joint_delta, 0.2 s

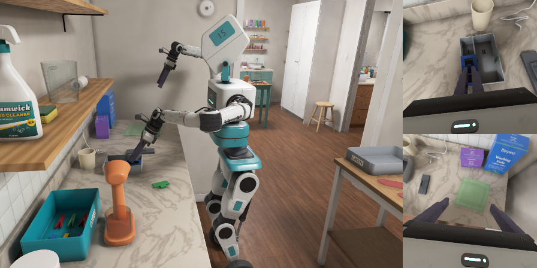R joints 11 124 19 113 -59 78 -150, 409 -360 328, 45 0 -89, 0 -100 0, 128. L joints 96 51 -102 108 63 -64 -119, 582 222 71, 55 -4 -84, -6 -100 0, 11. Torso joints 383. Base. Camera 511 1524 666, -19 -92 -34, -98 19 2

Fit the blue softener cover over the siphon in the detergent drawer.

R492504503496501497499500 L485490495480508508491489 B500500500
